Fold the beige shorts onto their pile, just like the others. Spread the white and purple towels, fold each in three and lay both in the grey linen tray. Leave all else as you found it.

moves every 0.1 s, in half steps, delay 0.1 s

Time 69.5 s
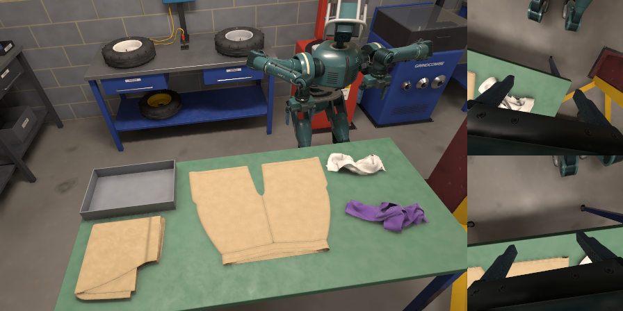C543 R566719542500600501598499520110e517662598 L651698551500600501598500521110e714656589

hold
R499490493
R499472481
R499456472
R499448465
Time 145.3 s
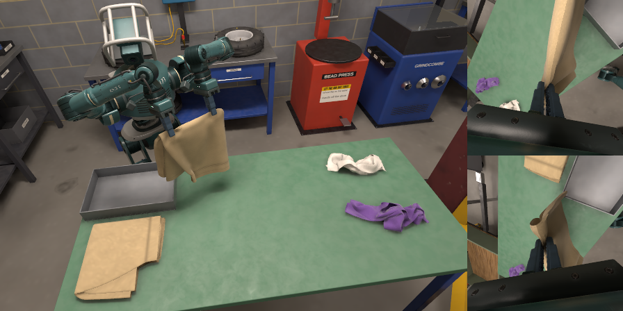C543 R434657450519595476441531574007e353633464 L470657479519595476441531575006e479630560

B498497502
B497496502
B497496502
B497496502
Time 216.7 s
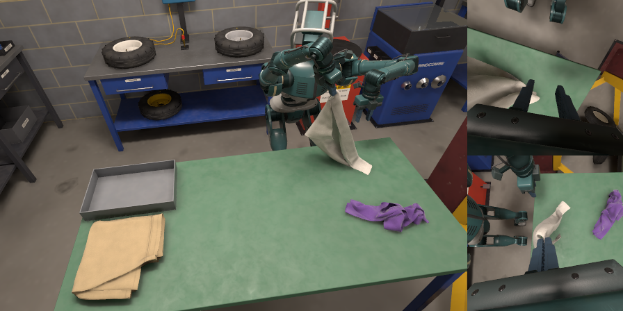C543 R585653499539591516537500407002e539644549 L637710528500600500598500519040e694666574

hold
hold
hold
hold
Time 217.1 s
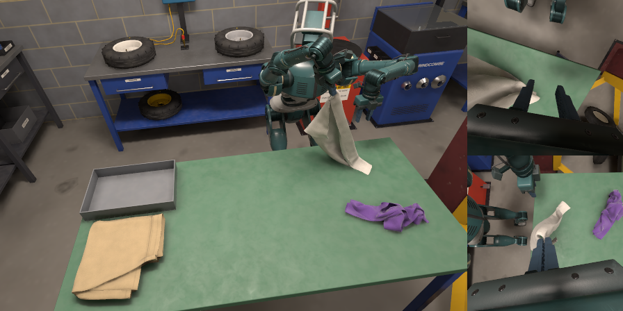C543 R585653499539591516537500407002e539644549 L637710528500600500598500519040e694666574

hold
hold
hold
hold
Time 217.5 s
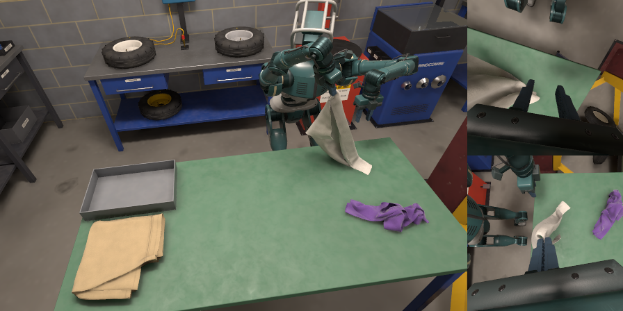C543 R585653499539591516537500407002e539644549 L637710528500600500598500519040e694666574

hold
hold
hold
hold
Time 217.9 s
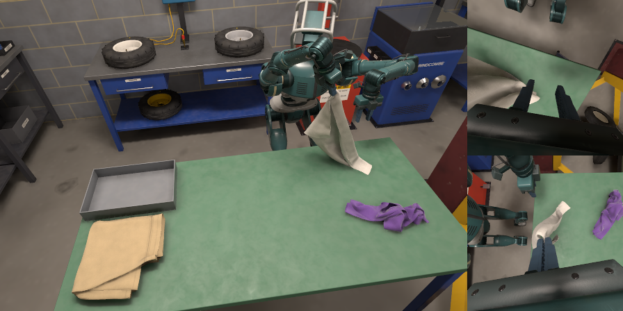C543 R585653499539591516537500407002e539644549 L637710528500600500598500519040e694666574

hold
hold
hold
hold
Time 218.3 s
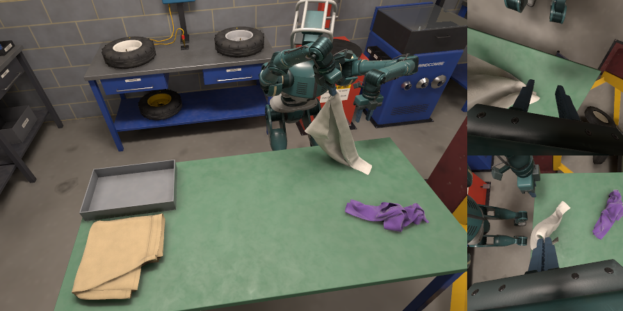C543 R585653499539591516537500407002e539644549 L637710528500600500598500519040e694666574

hold
hold
hold
hold
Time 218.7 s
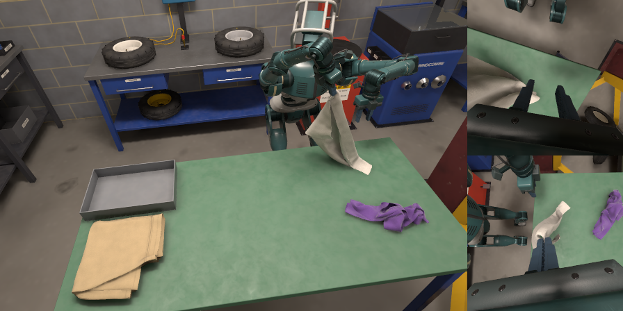C543 R585653499539591516537500407002e539644549 L637710528500600500598500519040e694666574

hold
hold
hold
hold
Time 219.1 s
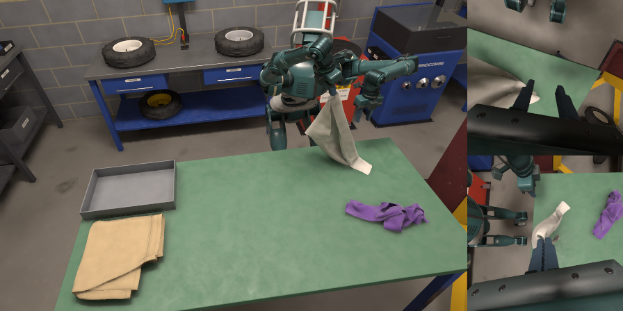C543 R585653499539591516537500407002e539644549 L637710528500600500598500519040e694666574

hold
hold
hold
hold
hold
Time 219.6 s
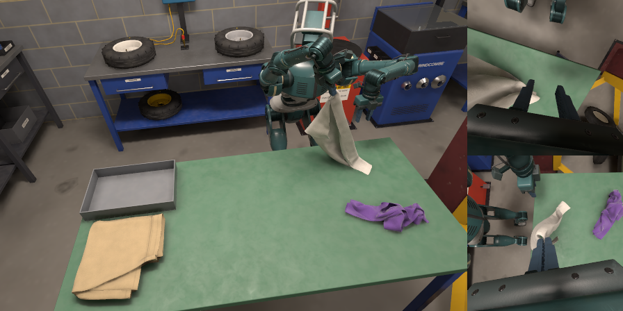C543 R585653499539591516537500407002e539644549 L637710528500600500598500519040e694666574

R500494500e497492501 L500494500e500494500
R500482500e497480501 L500482500e500482500
R499468502e498468499 L500470500e500468500
R500456500e507464499 L500458500e500460500
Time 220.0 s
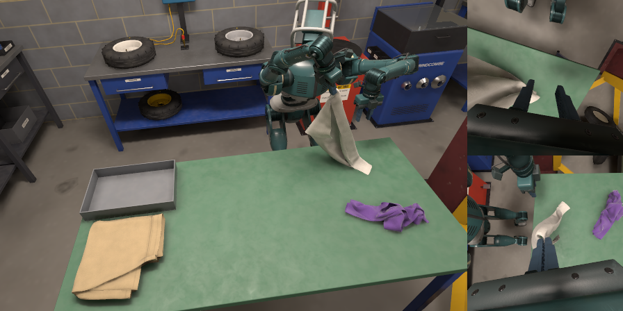C543 R585651499539591516537500407002e539642549 L637708527500600500598500519040e694664574

R498448499e510456503 L500448500e498454499
R500450500e504454502 L500450500e500454500
R500452500e499454502 L500452500e500454500
R501454498e500456500 L500454500e500454500
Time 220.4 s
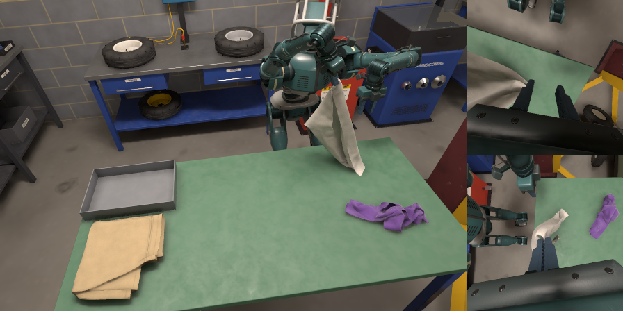C543 R585642499540591515537500407002e541633549 L637699527500600500598500519040e694655574

R501454498e499456502 L500454500e500454500
R500452500e497456501 L500454500e500454500
R498454499e497456501 L500456500e500456500
R499454497e498456499 L500456500e500456500
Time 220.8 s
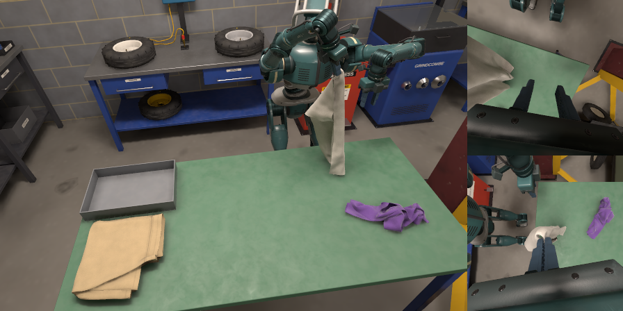C543 R586631500540590515537499407002e541623549 L637687527500600500598500519040e694645574

R501454498e498456499 L500458500e500456500
R501458498e498458499 L500460500e500456500
R500466500e491460495 L500466500e502458501
R500478500e486470497 L500478500e502472501
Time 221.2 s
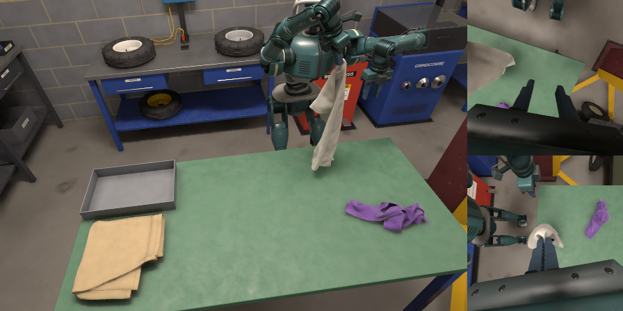C543 R585621499540591515537499407002e541613549 L637677527500600500598500519040e694635574

Re491486500
hold
hold
hold
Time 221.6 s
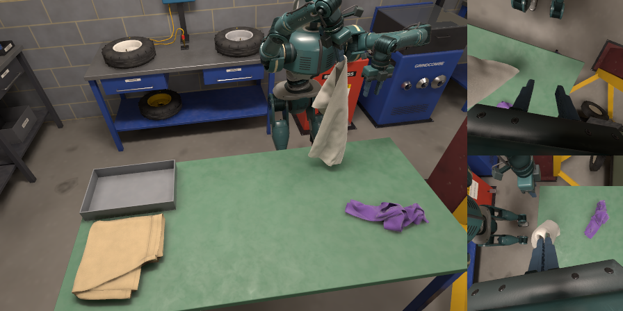C543 R585618499539591516537500407002e539609549 L637675527500600500598500519040e694631574

hold
hold
hold
hold
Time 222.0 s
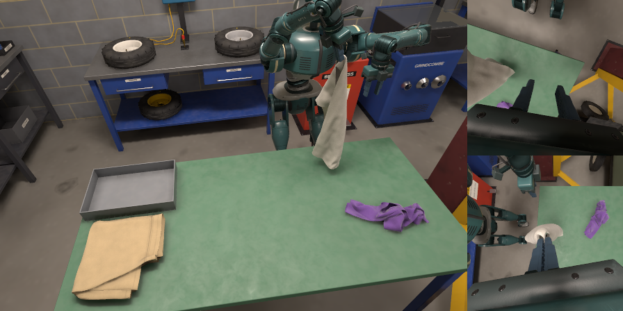C543 R585618499539591516537500407002e539609549 L637675527500600500598500519040e694631574

hold
hold
hold
hold
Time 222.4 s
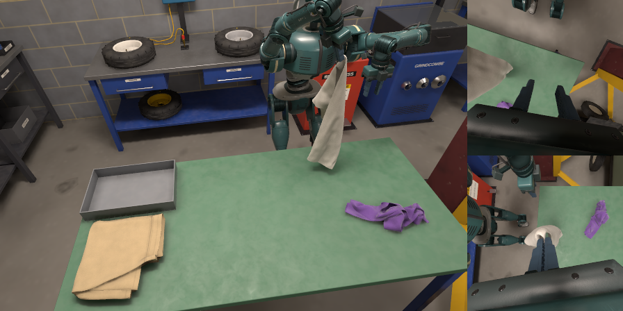C543 R585618499539591516537500407002e539609549 L637675527500600500598500519040e694631574

hold
hold
R500500500498496499500 L497500501502496505500
R500500500496492500500 L495500502505490512500
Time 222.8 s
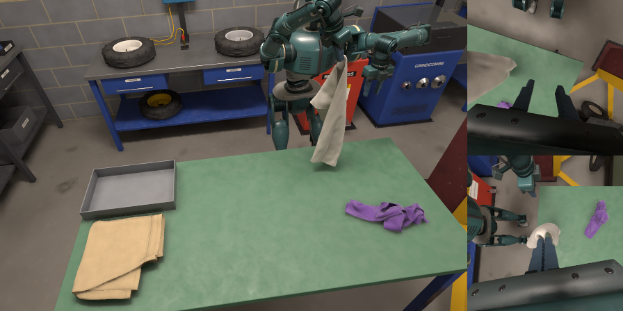C543 R585618499539591516537500407002e539609549 L637675527500600500598500519040e694631574

R500500500496490500500 L496500500507488513500
R499498502494488499500 L496500500506486515500
R499500502494488499500 L493500501506486517500
R499498502494488499500 L493500501508484518500
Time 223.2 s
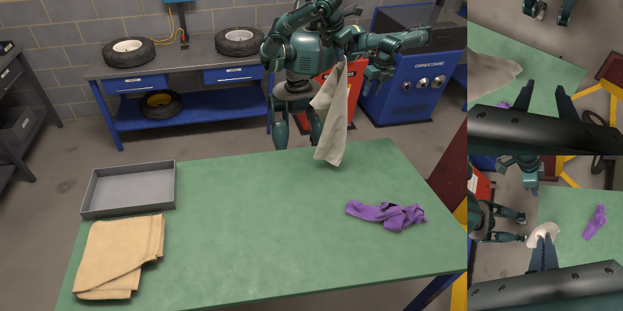C543 R585618499539591515544496410002e539609549 L636675528491599504596508528040e696633575

R500500500491486500500e494504494 L493500501508484518500
R500500500491484500500 L493500501508482518500
R499500502491484500500 L491500500509482521500
R501500503491482500500 L491500500510482524500
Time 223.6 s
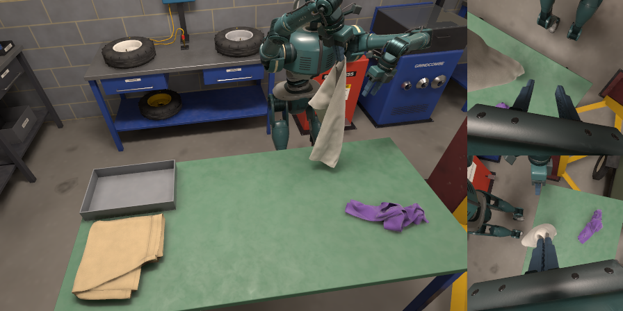C543 R585618500537592514554491416002e538609548 L634675528476597508589519541040e699636576

R499498502489482499500 L491500500510480524500
R500500500489482499500 L489498499510478524500
R499500502491482500500 L489498499510478524500
R501500503492480498500 L490498497512478525500
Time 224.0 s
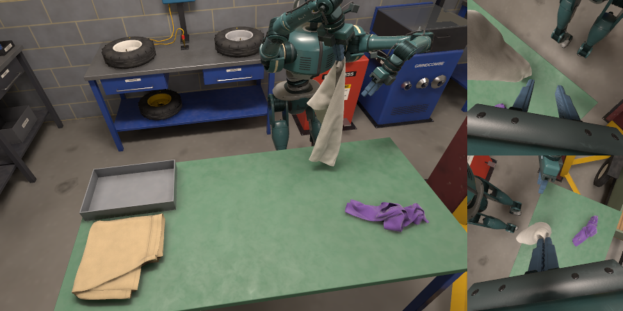C543 R585618500536593512564485425002e536609549 L632675527458590510578530555040e702641578

R501498503489480499500 L492498498512478525500
R499500502489480499500 L490496497511478526497e518516517
R499498502489480499500 L489496499511478526500
R500500500489480499500 L489498499511476526500
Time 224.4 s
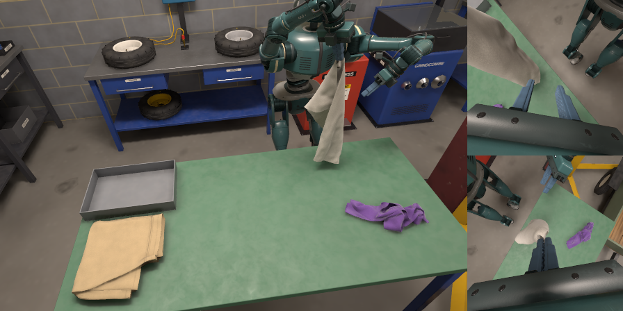C543 R585618500535593511573480435002e535608549 L630674527443582509563537568040e706645581

R500500500489480499500 L490498497512476527500
R501500503489480499500 L491496495512476527500
R501500503489478499500 L491496495511476526500
R499500502489478499500 L491494495511476526500
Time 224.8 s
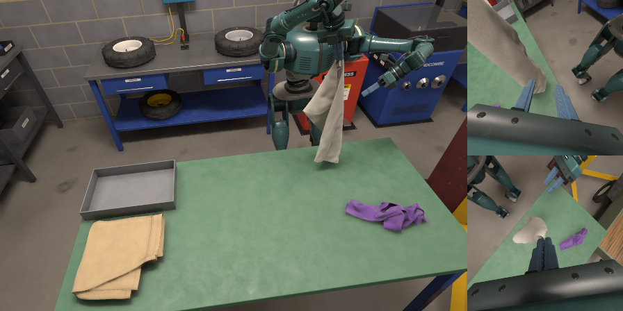C543 R585618501534594508583474451002e533608550 L628673526425566502538541583037e711651586

R500500500489480499500 L493494496512478527500
R500500500489480499500 L494496494512478527500
R501500503488480500500 L494496494511476526500
R499498502488480500500e492492507 L494496494511476526500
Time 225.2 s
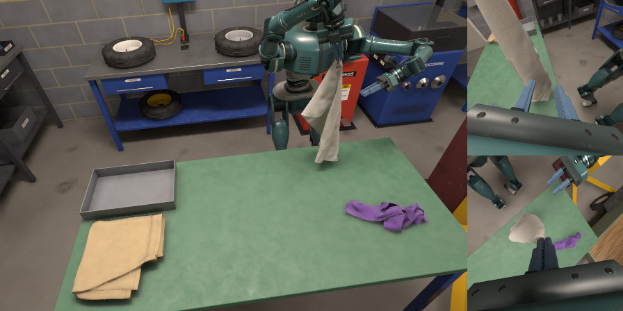C543 R585618501534594506589470467002e532608550 L626672525413550493515538591037e714656591

R499498502489480499500 L494496494511478526500
R500500500489480499500 L494496494511478526500
R500500500489482499500 L494496494510478524500
R501500503491482500500 L496496495510478524500
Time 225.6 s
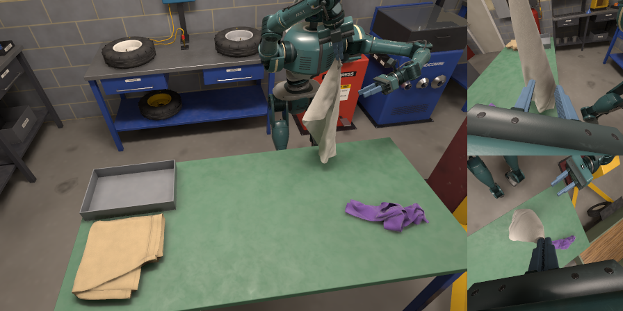C543 R585618501533594504593468481002e530607550 L625672524408535482494532594037e717660596

R501498503491482500500 L496494495510480524500
R500500500491482500500 L498496495508482523500
R500500500492484498500 L497496494509482521500
R499500502492484498500 L497498494509482521500
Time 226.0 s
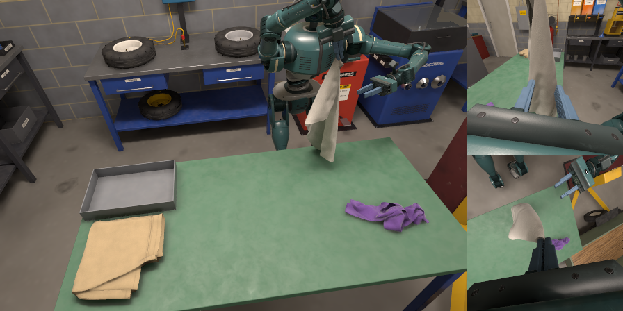C543 R585618501533594501594467497002e528607551 L624671522407520469474522594037e719664601

R499500502491486500500 L497496496507482520500
R502498501493486501500 L499496497508484518500
R502498501494486499500 L500498496507486516500
R500500500494488499500 L498498495506486515500
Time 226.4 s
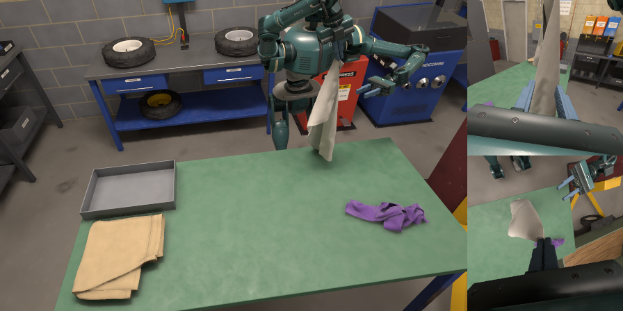C543 R585618502534594499594467511002e527607551 L624670521410508456457510590037e720668604

R500500500494490499500 L497498496506488515500
R499500502496490500500 L499498497504490514500
L501498498502494508500
R500500500
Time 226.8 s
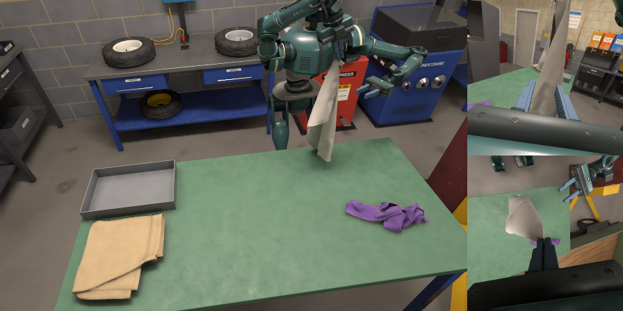C543 R585618502534594498592467520002e525608550 L624670520414500448448501586037e720671605

hold
hold
hold
hold
